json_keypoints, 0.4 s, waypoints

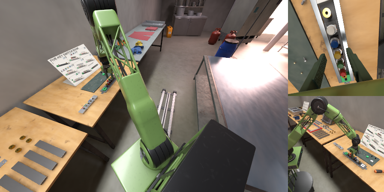R 851 -153 52, 1 0 -100, -87 -50 -1, 52. Base. Camera -1 141 676, 50 -46 -74, -68 -74 0
{"arm": {"points": [849.8, -153.2, 171.8, 882.2, -135.1, 52.2, 820.1, -170.7, 51.4]}, "base": [0.0, 0.0, 0.000]}

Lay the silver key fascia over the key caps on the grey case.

{"arm": {"points": [786.9, -20.1, 172.4, 819.0, -1.7, 52.8, 756.9, -37.4, 52.1]}, "base": [0.0, -0.1, 0.000]}
